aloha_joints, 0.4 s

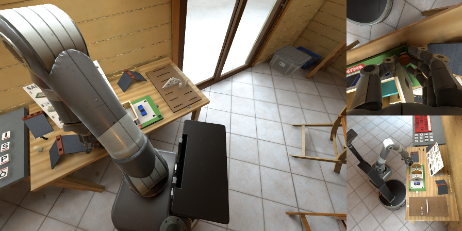R joints 41 26 21 136 -53 18 3, 432 -162 46, 12 -10 -99, 95 30 9, 27, tips 0 -25 176, 30 18 177, 0 25 178, -30 19 177. Torso joints 769. Base. Head -80 57. Camera -48 87 811, 9 -54 -83, -99 -17 0
[0.716, 0.450, 0.365, 2.380, -0.930, 0.313, 0.044, 0.18, 0.000, -0.025, 0.176, 0.030, 0.018, 0.177, 0.000, 0.025, 0.178, -0.030, 0.019, 0.177, 0.769, 0.000, 0.000, 0.000, -1.401, 0.988]

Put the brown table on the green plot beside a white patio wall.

[0.657, 0.476, 0.302, 2.379, -0.971, 0.272, 0.112, 0.08, 0.000, -0.020, 0.174, 0.030, 0.018, 0.177, 0.000, 0.018, 0.176, -0.030, 0.019, 0.177, 0.769, 0.000, 0.000, 0.000, -1.401, 0.988]
